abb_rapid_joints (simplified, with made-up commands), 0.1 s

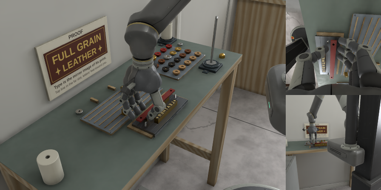R joints -20 25 -5 114 -11 47 22, 539 126 55, 2 -1 -100, 94 -35 3, 27, tips 0 -27 175, 30 24 177, 0 24 177, -30 24 178. Torso joints 803. Base. Camera 333 833 631, 23 -79 -57, -97 -26 -3
MoveAbsJ [-19.7,24.9,-5.1,113.5,-10.6,47.2,21.8], v10, fine, tool0;
g_MoveTo 27.3;
Set_thumb [0.0,-26.9,175.4];
Set_index [30.3,23.6,177.4];
Set_middle [0.0,23.6,177.2];
Set_ring [-30.3,23.8,177.7];
Set_torso [803.3];
Set_base [0.0,0.0,0.0];

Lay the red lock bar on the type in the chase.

MoveAbsJ [-19.6,25.6,-5.0,113.7,-10.1,46.0,22.0], v60, fine, tool0;
g_MoveTo 30.4;
Set_thumb [0.0,-28.2,175.9];
Set_index [30.3,25.0,177.8];
Set_middle [0.0,25.1,177.6];
Set_ring [-30.3,25.4,178.2];
Set_base [-0.1,0.0,0.0];
